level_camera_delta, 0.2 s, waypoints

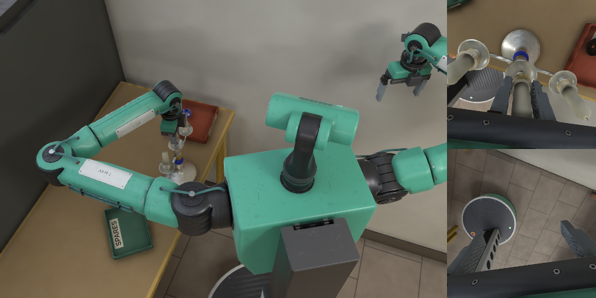R 521 976 919, 0 100 0, 98 0 17, 110. L -180 1177 917, 0 100 1, 17 -1 99, 28. Base. Camera 2207, -1 81 59, 100 1 0

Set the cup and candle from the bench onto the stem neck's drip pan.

R500500500500500500500 L500505500500500500490 B500500500
